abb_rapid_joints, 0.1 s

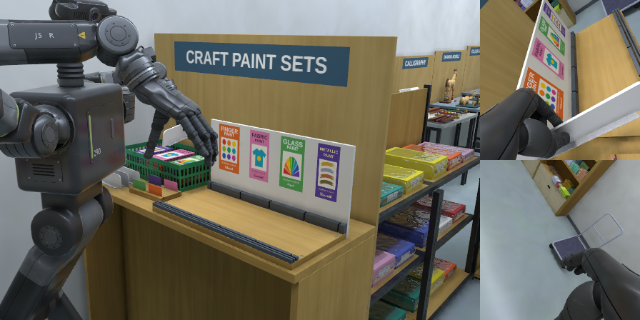R joints 3 122 18 119 106 -61 40, 381 -325 405, 0 0 -100, 100 0 0, 96, tips 15 -12 123, 21 106 124, 4 106 125, -13 107 122, -28 104 102. L joints 86 146 -74 124 116 -67 -31, 116 530 280, -2 5 -100, -99 12 2, 0, tips 15 -41 124, 16 -54 126, 7 -45 63, -10 -43 56, -22 -42 51. Torso joints 379. Base. Camera 630 -1088 613, -17 95 -26, 98 18 2
T_ROB_R: MoveAbsJ [3.1,122.3,18.4,119.0,105.9,-60.9,39.6], vmax, fine, tool0;
T_ROB_R: g_MoveTo 96.0;
T_ROB_R: Set_thumb [14.9,-12.0,123.1];
T_ROB_R: Set_index [21.1,105.6,124.2];
T_ROB_R: Set_middle [3.9,106.3,125.3];
T_ROB_R: Set_ring [-12.5,106.7,121.6];
T_ROB_R: Set_little [-28.2,104.3,102.2];
T_ROB_L: MoveAbsJ [85.8,146.3,-73.9,123.9,115.7,-66.7,-30.9], vmax, fine, tool0;
T_ROB_L: g_MoveTo 0.0;
T_ROB_L: Set_thumb [15.1,-41.1,124.4];
T_ROB_L: Set_index [16.3,-53.9,125.6];
T_ROB_L: Set_middle [6.5,-45.1,63.1];
T_ROB_L: Set_ring [-10.1,-43.1,55.5];
T_ROB_L: Set_little [-21.8,-41.6,50.6];
Set_torso [379.0];
Set_base [0.0,0.0,0.0];

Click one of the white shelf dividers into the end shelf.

T_ROB_R: MoveAbsJ [3.0,122.4,18.5,118.8,106.0,-60.9,39.5], vmax, fine, tool0;
T_ROB_L: MoveAbsJ [85.9,145.5,-76.0,131.0,113.5,-64.3,-28.7], vmax, fine, tool0;
T_ROB_L: Set_thumb [19.6,-64.2,114.4];
T_ROB_L: Set_index [20.2,-31.7,115.1];
T_ROB_L: Set_middle [6.5,-44.6,63.2];
T_ROB_L: Set_ring [-10.4,-42.5,55.7];
T_ROB_L: Set_little [-21.4,-41.6,50.6];
Set_base [0.1,-0.1,0.0];
